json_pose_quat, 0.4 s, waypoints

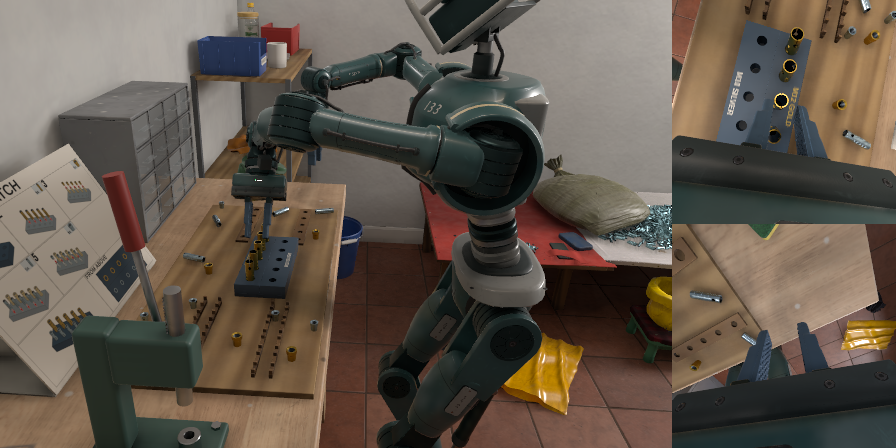R 373 -340 132, 0 0 -100, -26 -97 0, 32. L 460 48 93, 0 54 -84, 100 3 1, 26. Base. Camera 252 1066 598, 4 -90 -42, -100 -5 3
{"right": {"position": [0.373, -0.340, 0.132], "rotation": [0.001, -0.991, 0.132, -0.002], "gripper": 0.032}, "left": {"position": [0.460, 0.048, 0.093], "rotation": [0.198, -0.669, -0.688, -0.200], "gripper": 0.026}, "base": [0.000, 0.000, 0.000]}

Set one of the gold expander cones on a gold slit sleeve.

{"right": {"rotation": [0.000, -0.991, 0.132, -0.002]}, "left": {"position": [0.510, 0.079, 0.098], "rotation": [0.034, -0.601, -0.797, -0.044], "gripper": 0.033}}
